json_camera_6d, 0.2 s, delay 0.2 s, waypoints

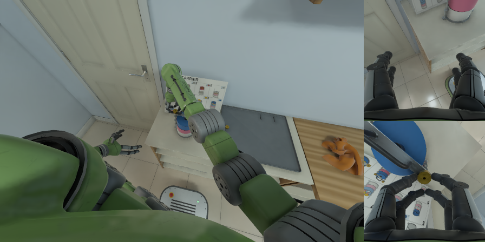R -46 -78 764, 0 57 82, -94 27 -18, 26, tips 18 -21 147, 18 22 147, -18 9 143, -18 -7 142. L -302 115 701, 39 -13 91, 77 58 -24, 126, tips 18 74 147, 18 -74 147, -18 -74 147, -18 74 147. Base. Camera 778, 0 -56 -83
{"right": {"position": [-0.046, -0.078, 0.764], "rotation": [0.327, 0.779, -0.534, -0.945, 0.271, -0.184], "gripper": 0.026, "thumb": [0.018, -0.021, 0.147], "index": [0.018, 0.022, 0.147], "middle": [-0.018, 0.009, 0.143], "ring": [-0.018, -0.007, 0.142]}, "left": {"position": [-0.302, 0.115, 0.701], "rotation": [0.501, -0.802, -0.325, 0.775, 0.583, -0.244], "gripper": 0.126, "thumb": [0.018, 0.074, 0.147], "index": [0.018, -0.074, 0.147], "middle": [-0.018, -0.074, 0.147], "ring": [-0.018, 0.074, 0.147]}, "base": [0.000, 0.000, 0.000]}

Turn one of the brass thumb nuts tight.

{"right": {"position": [-0.057, -0.069, 0.757], "rotation": [0.953, 0.251, -0.168, -0.302, 0.789, -0.536], "gripper": 0.035, "thumb": [0.018, -0.026, 0.147], "index": [0.018, 0.025, 0.147], "middle": [-0.018, 0.022, 0.146], "ring": [-0.018, -0.022, 0.146]}, "left": {"position": [-0.302, 0.115, 0.701], "rotation": [0.502, -0.802, -0.325, 0.775, 0.584, -0.243], "gripper": 0.126, "thumb": [0.018, 0.074, 0.147], "index": [0.018, -0.074, 0.147], "middle": [-0.018, -0.074, 0.147], "ring": [-0.018, 0.074, 0.147]}, "base": [0.000, 0.000, 0.000]}
